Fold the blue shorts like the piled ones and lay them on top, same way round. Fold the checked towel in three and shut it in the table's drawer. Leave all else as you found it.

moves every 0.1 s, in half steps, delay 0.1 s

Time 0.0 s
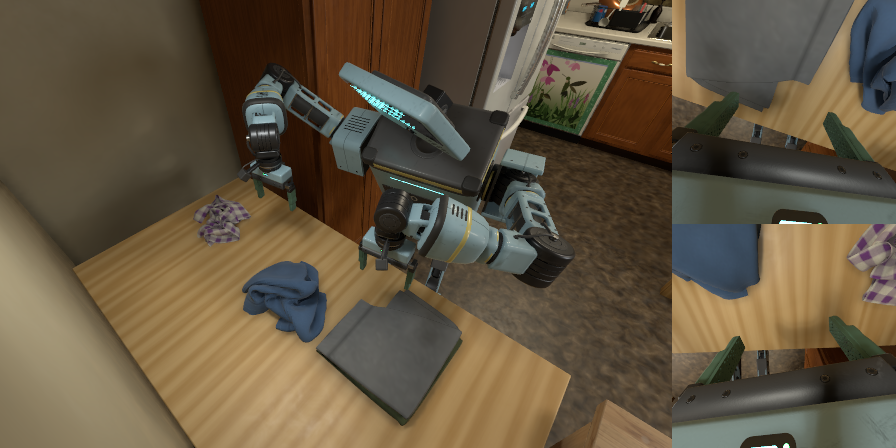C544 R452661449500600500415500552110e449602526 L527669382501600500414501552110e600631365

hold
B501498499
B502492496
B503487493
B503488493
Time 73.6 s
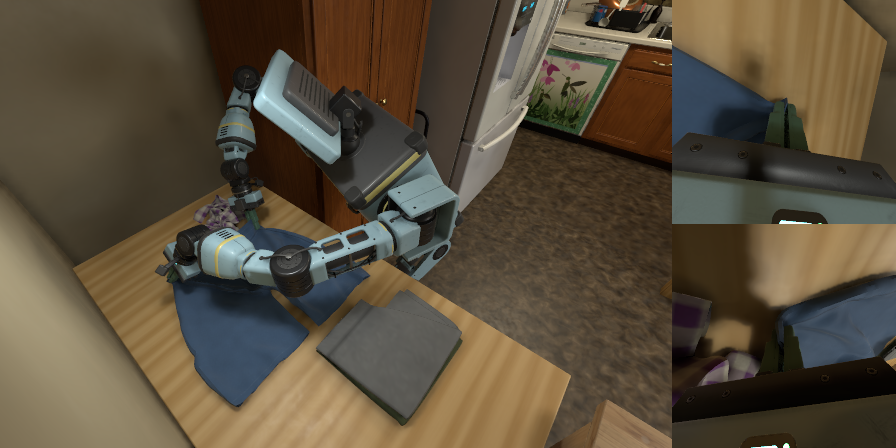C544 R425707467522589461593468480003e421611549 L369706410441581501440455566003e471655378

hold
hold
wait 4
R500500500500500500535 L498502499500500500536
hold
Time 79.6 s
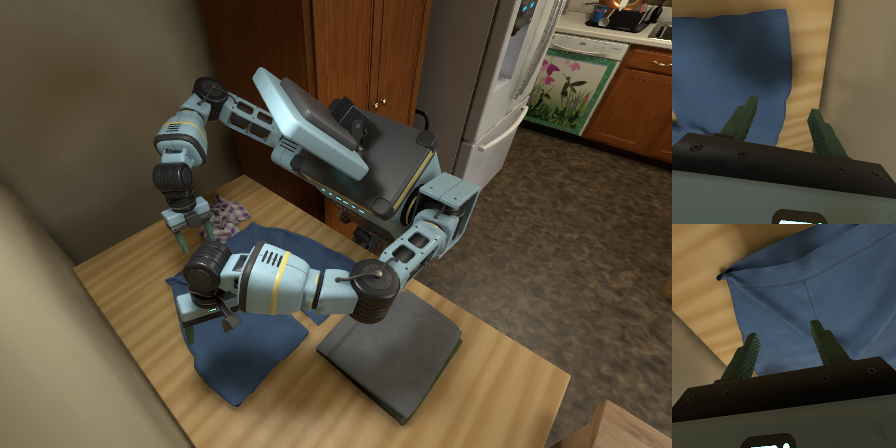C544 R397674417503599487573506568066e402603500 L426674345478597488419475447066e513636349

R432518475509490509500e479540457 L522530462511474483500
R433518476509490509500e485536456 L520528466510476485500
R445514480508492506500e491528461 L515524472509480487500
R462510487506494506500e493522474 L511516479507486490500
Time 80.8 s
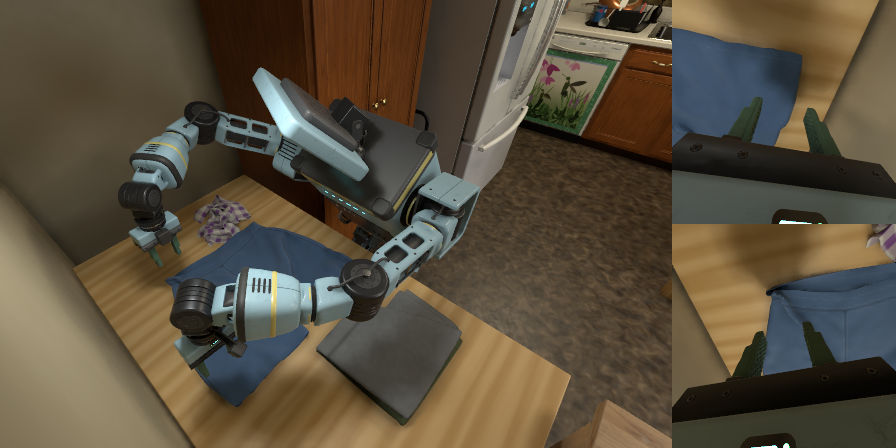C544 R377679410497600496559505581046e397615487 L432681334495600496432494427055e509639352

R488502498503464499500 L502506488501500498500
R488504498503464499500 L503506490
R488506501500464500500 L502508492
R488506501500464500500 L501510489501498498500
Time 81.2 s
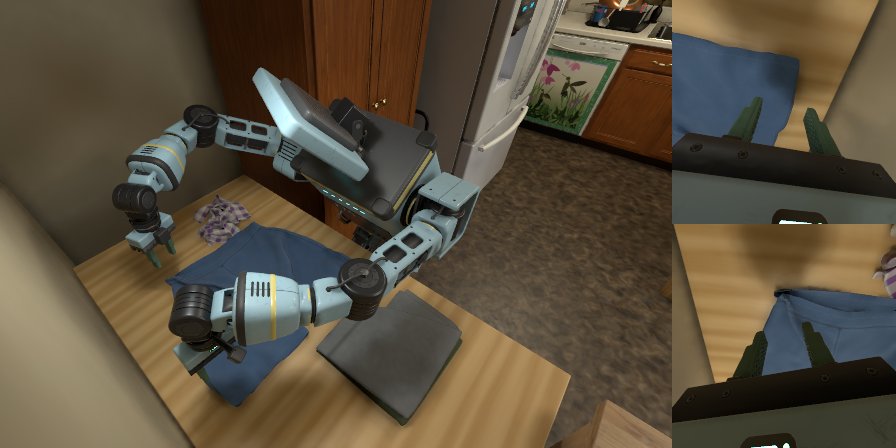C544 R375680410498600497535504594046e396617486 L432683332496600497432495427055e508639353

R489508499502464501500 L503512490
R490510497502464501500 L503514490
R491510500502464501500 L503516490501500498500
R493510501503464499500 L502516492
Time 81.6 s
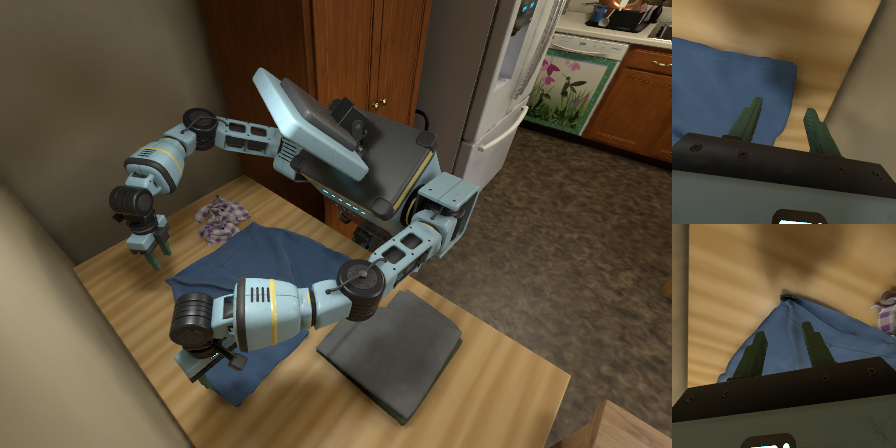C544 R372681410498600497508503600046e396619485 L433685329497600497433496426055e508640353

R493512501503464499500 L501518494501498498500
R493514501502464501500 L502520492
R494516499500466500500 L504520493
R494516499500466500500 L504522493501500498500
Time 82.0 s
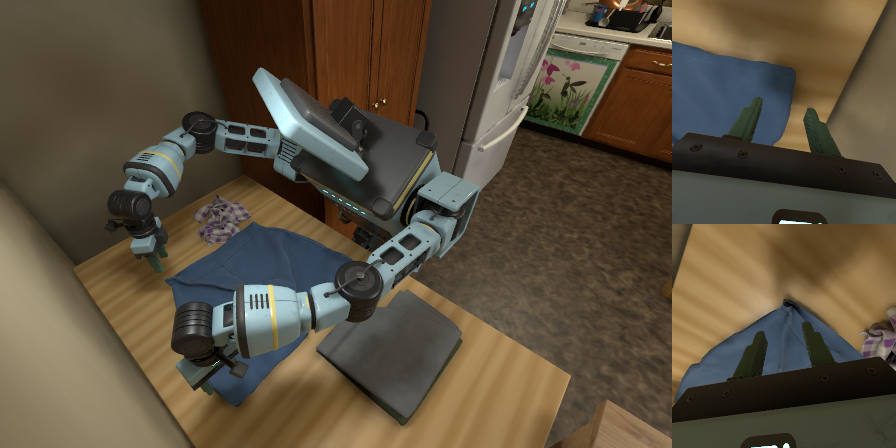C544 R371684410499600498480502598046e395621484 L434690328498600498433497426055e507642354

R496518500502464501500 L503524495
R495520502503464499500 L502524496501498498500
R496520500503464499500e496518495 L503524495
R498522499502464501500e496518500 L502528496
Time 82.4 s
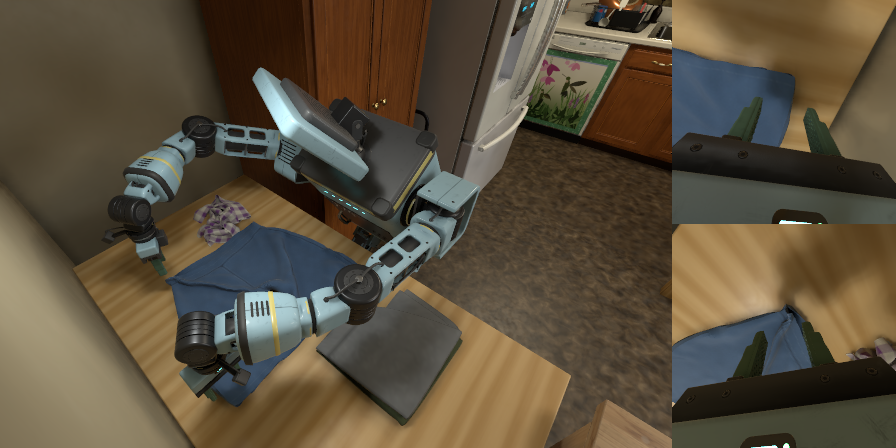C544 R370688410500600499454501589046e394624483 L434695327499600499434499425055e507645354

R499524502502464501500e496516500 L502530496501500498500
R499528502500466500500 L502530496
R500546500501472498500 L504538497
R500562500500478500500 L504550497
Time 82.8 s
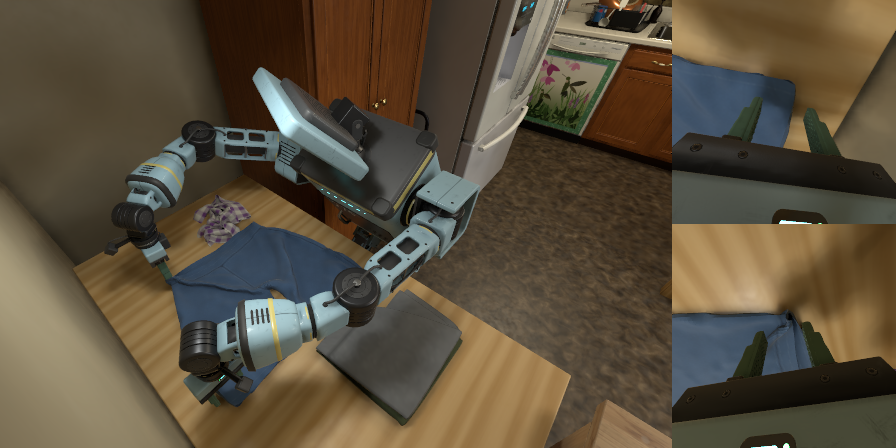C544 R369694410500600499432500574046e393628483 L435701326500600499434499425055e506648354

R500564500500484500500 L502548496
R500554500500490500500 L501538498
R500530500 L500520500500498500500
R500510500
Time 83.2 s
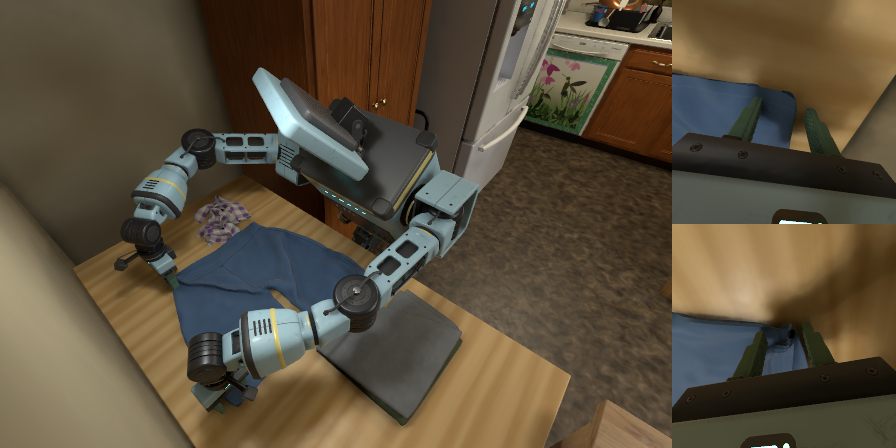C544 R369707410500600500425500566046e392634481 L435711326500600499434500425055e507653354

hold
hold
R500500500500500500496 L500502500500500500496
hold
R500498500500500500496
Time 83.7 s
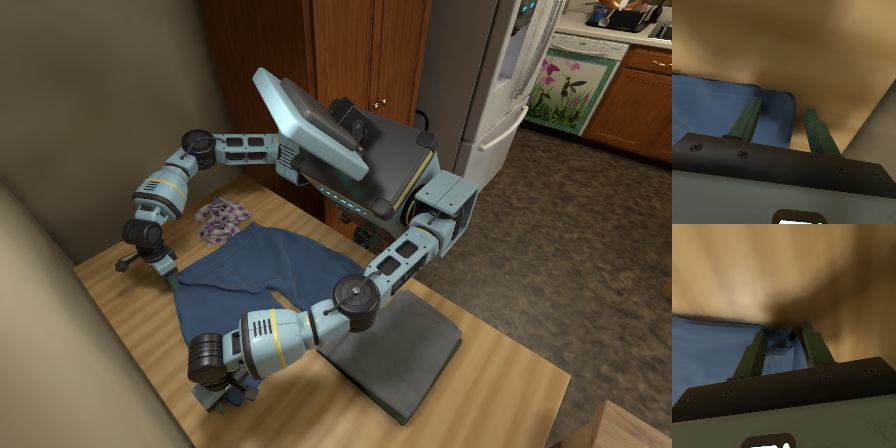C544 R369707410500600500425500566042e392634481 L435711326500600499435500424055e507653354

L500500500
R500500500500500500496
hold
R500500500500500500496 L500500500500500500496
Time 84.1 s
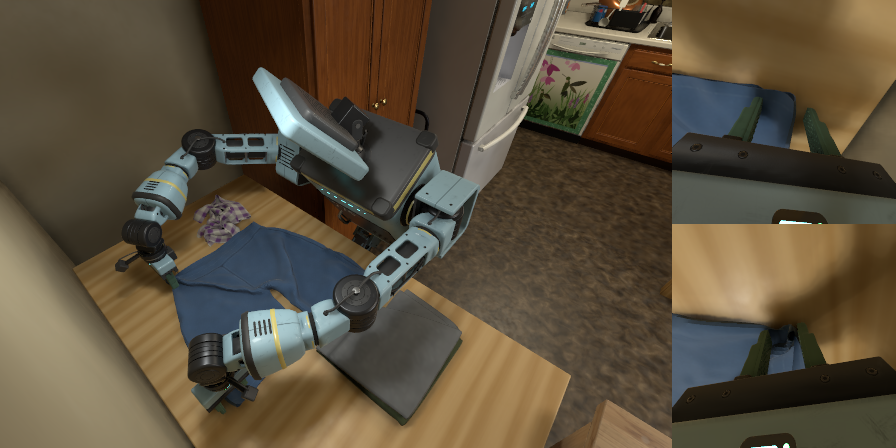C544 R369707410500600500425500566034e392634481 L435711326500600499435500424051e507653354

hold
R500500500500500500496 L500500500500500500496
hold
R500500500500500500496 L500502500500500500496
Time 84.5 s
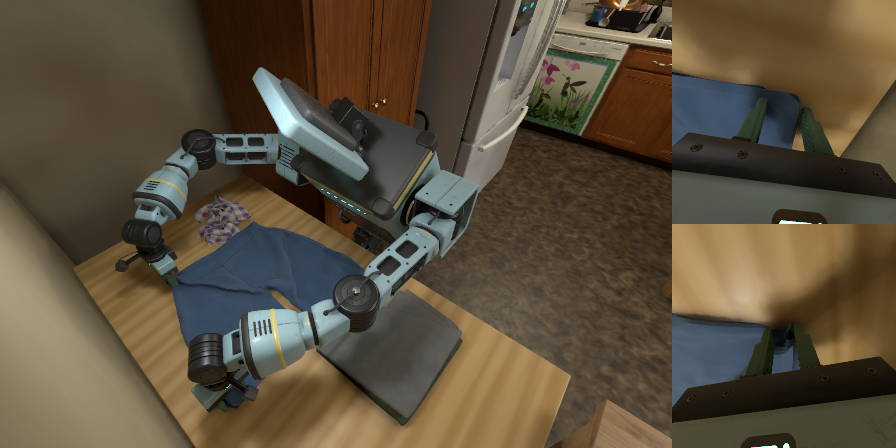C544 R369707410500600500425500566026e392634481 L435711326500600500435500424043e507653354

hold
R500500500500500500496 L498500499500500500496
hold
R500500500500500500496 L500500500500500500496
